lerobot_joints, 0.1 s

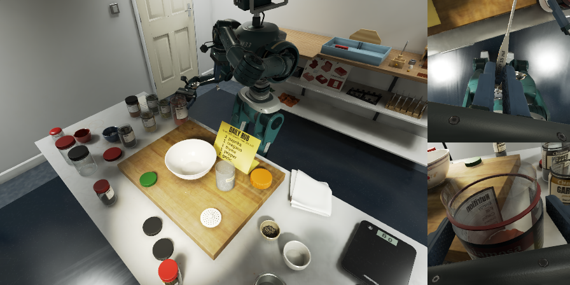R joints -15 22 -10 124 56 -30 143, 433 -116 116, 77 61 -18, 62 -78 0, 107. L joints 106 28 -72 131 107 -99 96, 287 61 320, 17 -4 -98, -17 -99 1, 10. Torso joints 486. Base. Camera 765 953 809, -33 -67 -67, -88 48 -4
{"right_j1.pos": -15.2, "right_j2.pos": 21.6, "right_j3.pos": -9.8, "right_j4.pos": 124.1, "right_j5.pos": 55.8, "right_j6.pos": -30.0, "right_j7.pos": 143.2, "right_grip.pos": 97, "left_j1.pos": 106.0, "left_j2.pos": 27.8, "left_j3.pos": -72.4, "left_j4.pos": 130.6, "left_j5.pos": 106.9, "left_j6.pos": -99.5, "left_j7.pos": 95.8, "left_grip.pos": 9, "t1.pos": 485.6, "forward.pos": 0.0, "left.pos": 0.0, "turn_left.pos": 0.0}

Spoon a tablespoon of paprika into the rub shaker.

{"right_j1.pos": -14.1, "right_j2.pos": 21.6, "right_j3.pos": -12.4, "right_j4.pos": 119.6, "right_j5.pos": 58.1, "right_j6.pos": -26.4, "right_j7.pos": 139.5, "right_grip.pos": 97, "left_j1.pos": 106.0, "left_j2.pos": 27.8, "left_j3.pos": -72.4, "left_j4.pos": 130.6, "left_j5.pos": 106.9, "left_j6.pos": -99.5, "left_j7.pos": 95.8, "left_grip.pos": 0, "t1.pos": 485.7, "forward.pos": 0.0, "left.pos": 0.0, "turn_left.pos": 0.0}
